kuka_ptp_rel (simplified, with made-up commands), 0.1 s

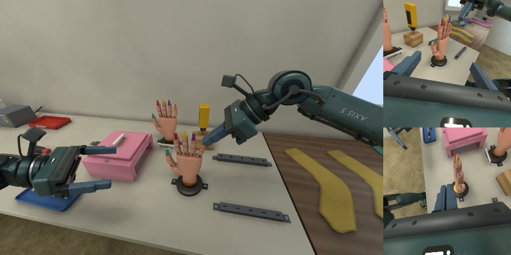R joints 88 48 -70 115 -73 64 -12, 420 -47 246, 12 69 -71, 98 -18 -1, 1. L joints 86 93 -98 124 -15 39 -90, 381 209 199, 31 -93 -22, -95 -31 0, 110. Torso joints 266. Base. Camera 119 -1 476, 85 -1 -53, -1 -100 0

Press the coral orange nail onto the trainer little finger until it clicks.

R: PTP_REL {A1 -0.27, A2 -0.80, A3 -0.14, A4 -1.59, A5 -0.09, A6 0.09, A7 -1.01}
R: GRIP(0.1)
